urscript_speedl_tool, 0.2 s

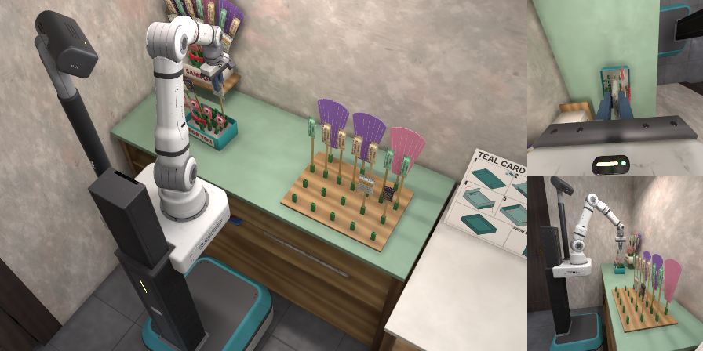R -235 1256 1442, 0 100 1, -59 1 -81, 12. Base. Camera 1566, -4 78 63, 100 5 0

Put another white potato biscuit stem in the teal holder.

speedl(in_tool([-0.213, -0.007, 0.011, 0.00, 0.00, 0.00]), a=5)
rq_move(234)
set_base([0.000, 0.000, 0.00])
